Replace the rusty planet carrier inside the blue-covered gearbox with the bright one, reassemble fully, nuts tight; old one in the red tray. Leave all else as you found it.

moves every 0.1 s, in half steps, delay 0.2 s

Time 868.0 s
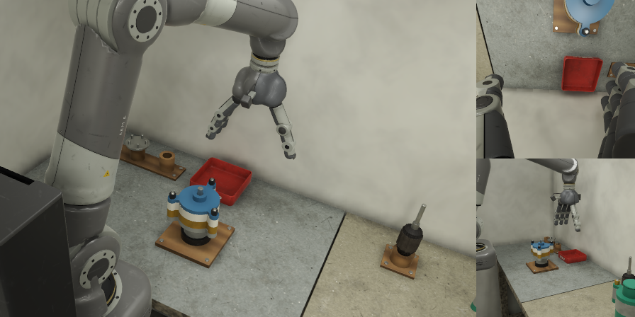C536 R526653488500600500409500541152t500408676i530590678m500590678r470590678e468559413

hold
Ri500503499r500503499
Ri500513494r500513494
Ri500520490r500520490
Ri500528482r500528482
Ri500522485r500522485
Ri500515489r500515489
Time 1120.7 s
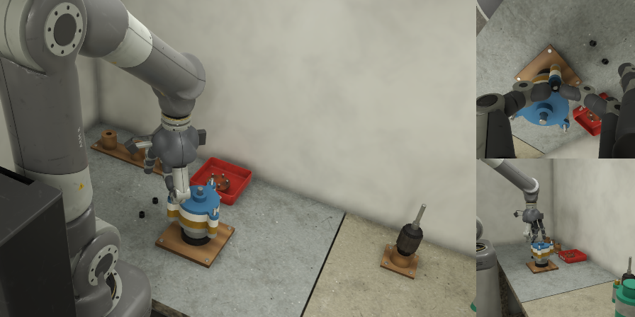C536 R485677463500600500463500593011t500481658i530598675m500516661r470595676e448556387

Ri500518487r500516489
Ri500512491r500513490
Ri500507494r500512491
Ri500504496
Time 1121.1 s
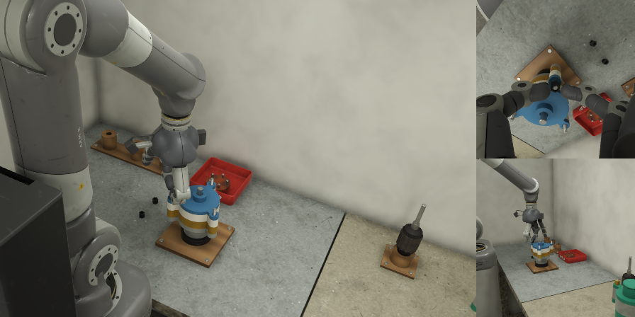C536 R485677463500600500463500593013t500480658i530619662m500517661r470614665e448556387

Rt500501500r500504497
R500492500i500502498r500501499
R498480502500502500500
R489476509500512500500
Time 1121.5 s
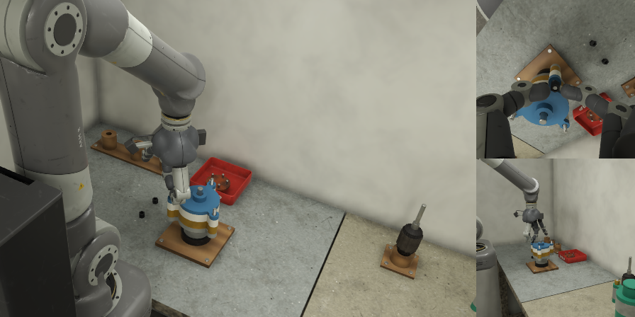C536 R485677462500600500463500593013t500480658i530623658m500517661r470624657e448556387

R475480521500524500500r500502498
R461496535500538500500
R448522544500552500500
R443544549500558500500
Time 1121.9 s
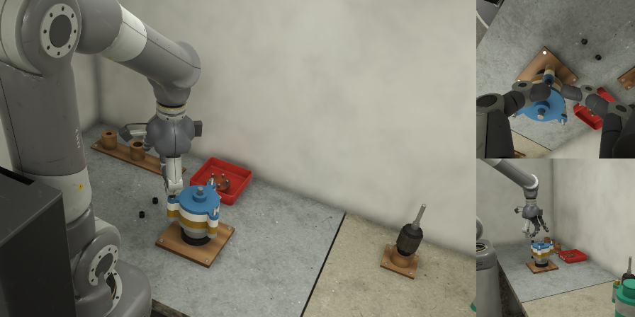C536 R481673466500600500476500597013t500481658i530625657m500517661r470623659e447556386

R445562550500556500500
R452572542502548502500
R468578526502532502500
R482578514502518500500
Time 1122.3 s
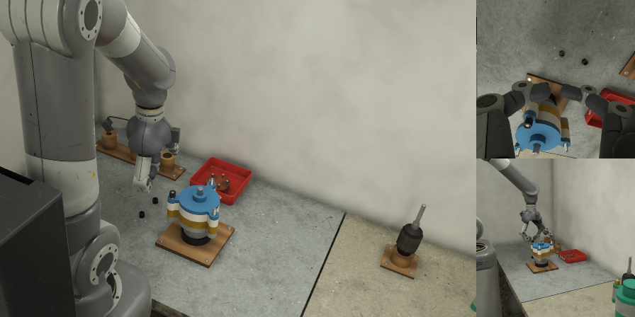C536 R469683476500600499518501598013t500481658i530625657m500517661r470623659e451556397

R493576505
R498568500
R500550498
R500532500502500500500
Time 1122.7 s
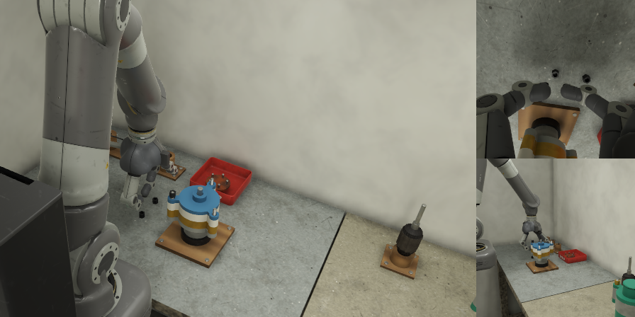C536 R465700479500600499530501595013t500481658i530625657m500517661r470623659e458558412

R500516500
hold
hold
R502504498
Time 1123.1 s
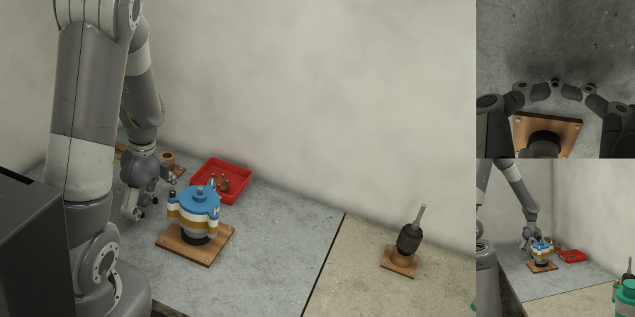C536 R465707479500600500530500596013t500481658i530625657m500517661r470623659e460560419

R502510498
R502514500
R500514500e513504512
R500508500
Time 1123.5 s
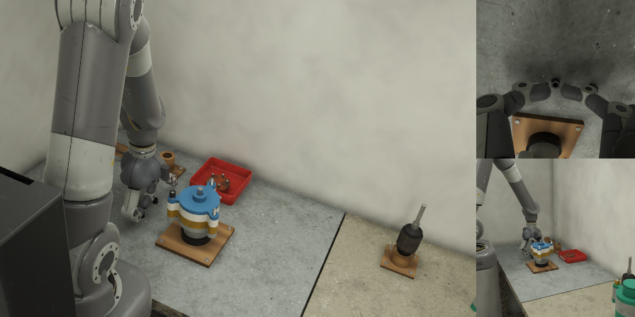C536 R465708479500600500530500596013t500481658i530625657m500517661r470623659e461560420

hold
hold
Rt500504500m500495500r500502498
Rt500505500m500494500
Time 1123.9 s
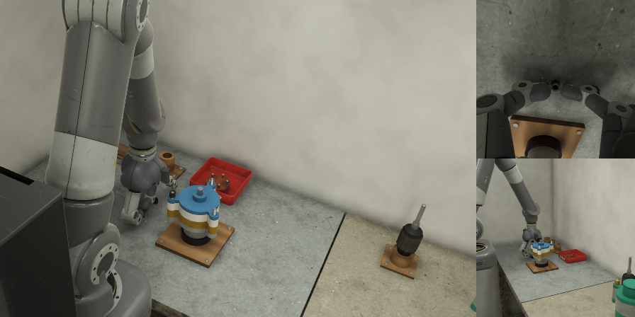C536 R465709479500600500530500596013t500481658i530625657m500517661r470623659e462560421

hold
Rt500504500m500494499
Rt500500499m500497498
Rt500502498i500496504m500494496r500501499
Rt500503497i500493506m500492495r500496503
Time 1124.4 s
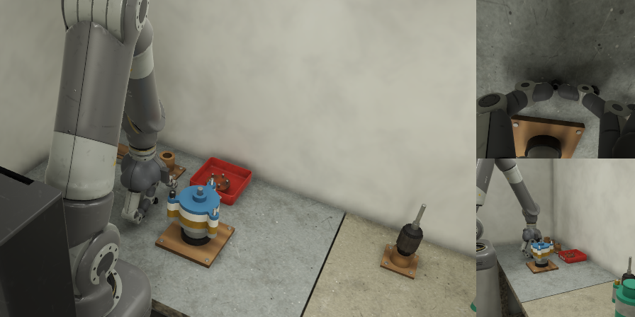C536 R465709479500600500530500596005t500484659i530625657m500513661r470622660e462560421

Rt500505496i500493506m500492495r500493506
Ri500492506r500492506
Ri500492506r500494504
Rt500505497i500492506m500491496r500495503
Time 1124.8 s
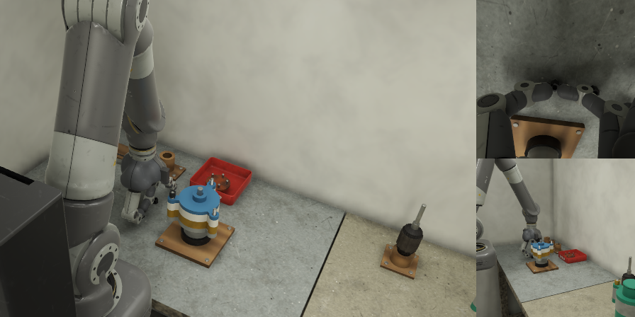C536 R465709479500600500530500596005t500484658i530619662m500512660r470615665e462560421

Ri500492505r500494504
Ri500492505r500492505
R500498500i500492505
R500484500i500492505
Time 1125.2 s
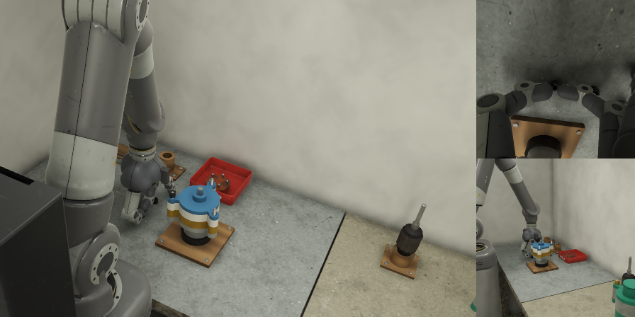C536 R465709479500600500530500596005t500484658i530609669m500512661r470608670e462560421

R500468500i500492504
R500444500r500497501
R500424500
R502414498i500496502m500491495r500498501
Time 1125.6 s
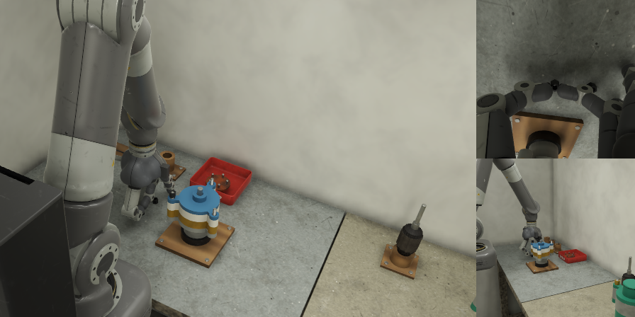C536 R465706479500600500530500596005t500484658i530601674m500512661r470603673e461559418

R504412497r500496502
R520412488498504500500
R539414477498510500500
R566430460500516502500
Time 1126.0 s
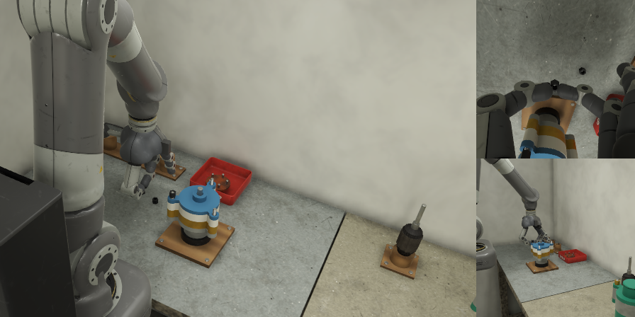C536 R466688479500600501529499596005t500484658i530596676m500512661r470600674e454556403

R587448447498522502500
R598460440498526500500
R603466436498526500500
R603468434498524500500
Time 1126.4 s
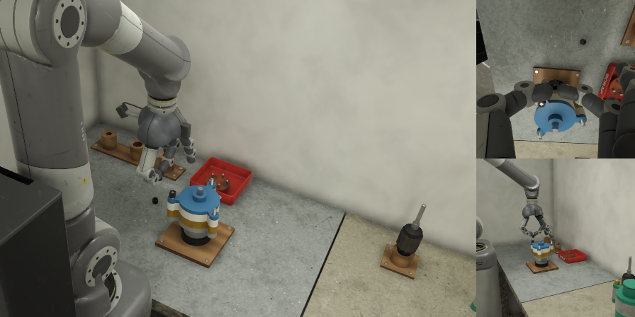C536 R479672470499600501540500592005t500484658i530595677m500512661r470597676e447556390

R599474438498524498500
R579502449498520498500
R557528465498514498500
R533538480496508499500
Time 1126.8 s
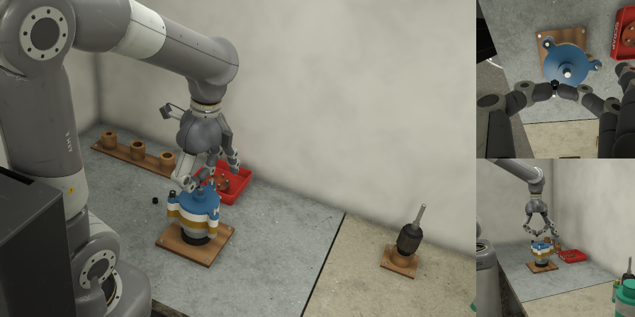C536 R501665457499600501556500583005t500484658i530595677m500512661r470597676e445556385

R513534492
R502522496
R500508500500500498500
hold
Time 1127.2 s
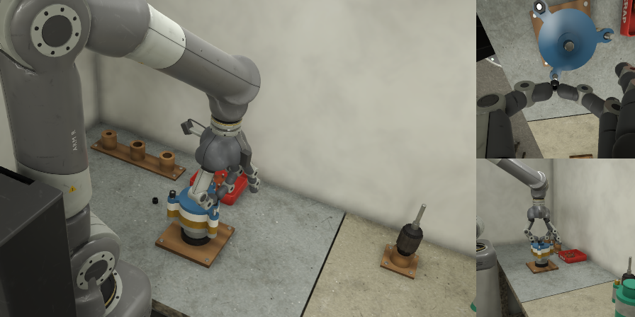C536 R509671452499600500562501579005t500484658i530595677m500512661r470597676e449556389

hold
R502508498
R502518498
R500522500
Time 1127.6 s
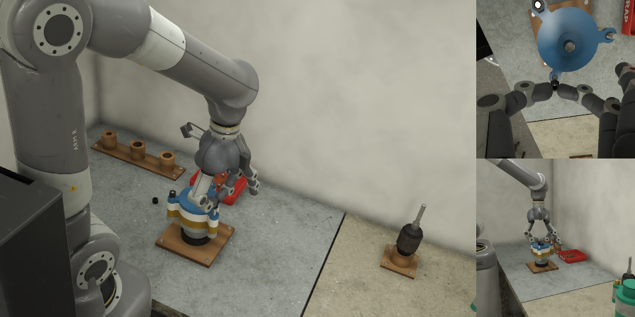C536 R509673452500600500562500579005t500484658i530595677m500512661r470597676e449556389

R500520500
hold
R500504500
hold
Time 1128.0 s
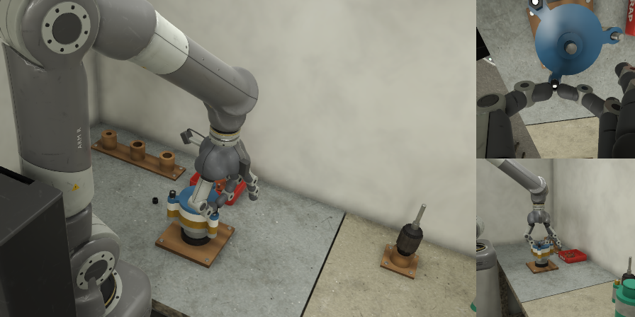C536 R509677452500600500562500579005t500484658i530595677m500512661r470597676e451556391

hold
Rt500503499m500495498r500499500
Rt500501500m500499500r500501500
Rt500498500m500502500r500501500
Rt500497500m500503500
Rt500496500m500505500r500499500
Rt500498500
Ri500515492r500513492
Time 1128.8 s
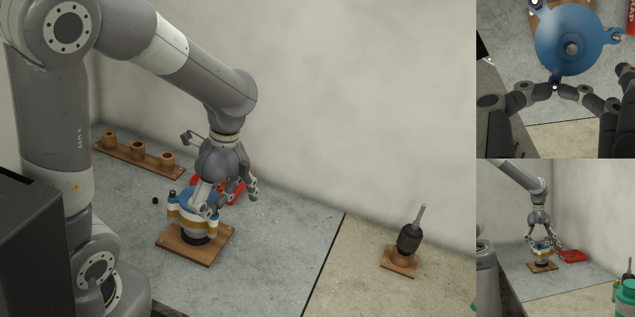C536 R509677452500600500562500579007t500483658i530595677m500513661r470598676e451556392

Ri500520488r500520488
Ri500521487r500522486
Ri500516489m500500499r500516489
Ri500512491r500509492
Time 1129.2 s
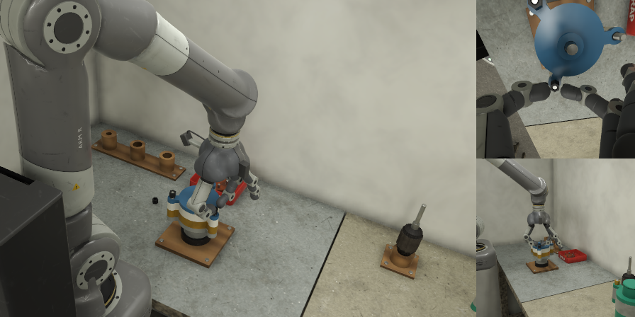C536 R509677452500600500562500579013t500480658i530605671m500517661r470607670e451556392

Rr500505495
Ri500504496r500504496
R500490500r500505496
R500476502
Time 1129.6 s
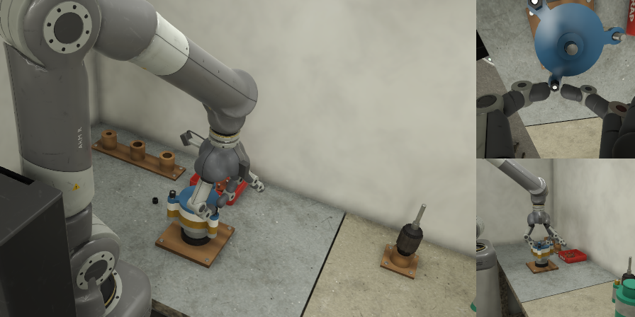C536 R509677452500600500562500579013t500480658i530622659m500517660r470620661e451556392

R491462511500488500500r500505496
R477450525500470500500
R458462547500446500500
R437492569500422500500
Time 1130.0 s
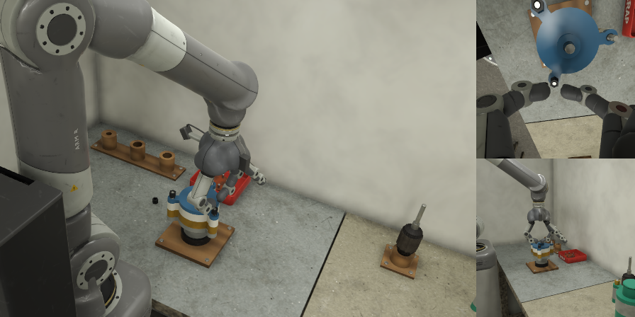C536 R508672453500600500559500581013t500480658i530624657m500517660r470624658e449556389

R425518585500404500500
R418528590500398502500r500502498
R418532590500396502500
R418534592502396500500
